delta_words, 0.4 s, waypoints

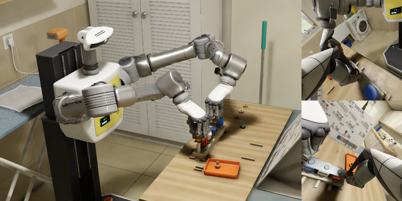R 135 848 1491, 2 100 -4, 75 -4 -66, 9, tips 15 31 134, 17 65 136, 7 47 76, -11 44 67. L 207 848 1629, -3 100 -2, 71 3 70, 8, tips 16 -33 135, 17 -68 135, 7 -47 73, -11 -44 65. Base. Camera 954, -2 42 91, 100 6 0

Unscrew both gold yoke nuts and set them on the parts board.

R away 1 tipaway 1 ccw 39 close 9t501515496i502486495m500500496r500501496 L up 1 tipnear 1 ccw 39 close 8t501484495i502513496m500499495r500499496
